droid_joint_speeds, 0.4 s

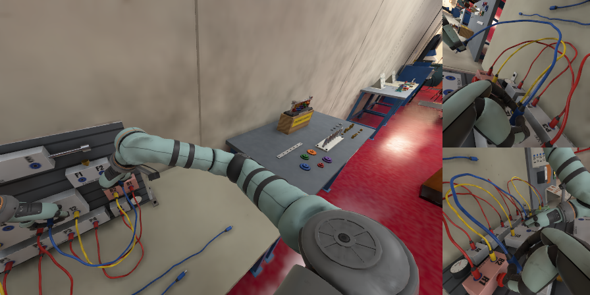R joints 69 32 -44 97 83 -87 -13, 551 -11 262, 57 -14 -81, 0 98 -17, 2, tips 15 28 91, 15 48 92, 6 38 52. L joints 51 27 -11 83 95 -117 -28, 573 180 190, 30 18 -94, -1 98 18, 2, tips 15 -28 90, 15 -48 91, 6 -38 52. Torso joints 291. Base. Head -38 31. Camera 107 -54 638, 64 -52 -57, -61 -79 5

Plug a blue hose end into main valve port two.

[0.00, 0.00, 0.00, 0.00, 0.00, 0.00, 0.00, 1.00, 0.000, 0.000, 0.000, 0.000, 0.000, 0.000, 0.000, 0.000, 0.000, 0.12, -0.03, 0.01, -0.27, 0.02, 0.01, -0.21, 1.00, 0.000, 0.000, 0.000, 0.000, 0.000, 0.000, 0.000, 0.000, 0.000, 0.000, 0.000, 0.000, 0.000, 0.00, 0.00]
